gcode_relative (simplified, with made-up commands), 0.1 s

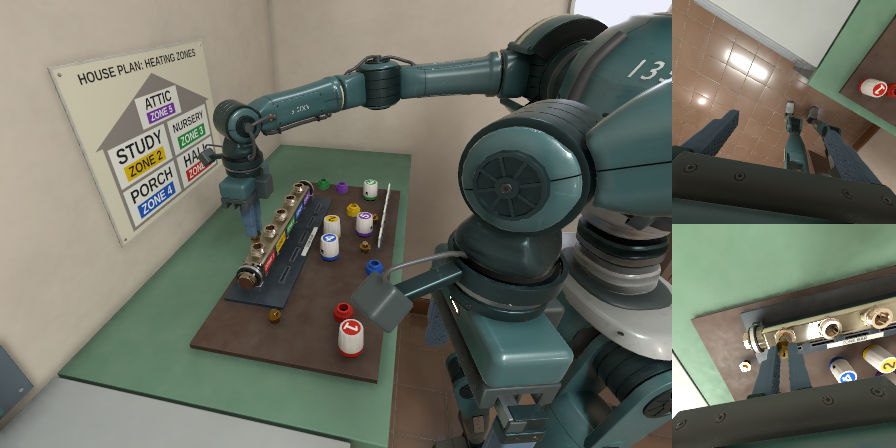R 609 -143 142, 0 -1 -100, -29 -96 1, 12. L 370 270 236, 0 0 -100, 0 -100 0, 110. Base. Camera 488 437 520, -6 -84 -54, -100 7 0

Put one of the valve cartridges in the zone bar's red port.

T1 G91 G1 X-0.6 Y-0.6 Z-4.0 A0.0 B0.0 C0.0 S0.0
